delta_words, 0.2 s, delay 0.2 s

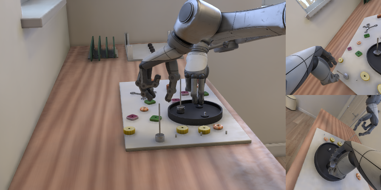R 167 422 1182, 0 100 1, -31 1 -95, 17, tips 16 32 134, 25 65 136, 7 66 135, -11 46 60. L 33 332 965, 1 100 0, 90 -1 -43, 32, tips 15 -27 134, 26 -75 136, 7 -74 135, -11 -44 71. Base. Camera 473, -1 32 95, 100 3 0

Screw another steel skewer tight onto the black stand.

R down 9 near 1 close 15t494514496i499495499m500493497r500499501 L right 0 open 1t500500500i499499499m499499500r500500500 B500500500
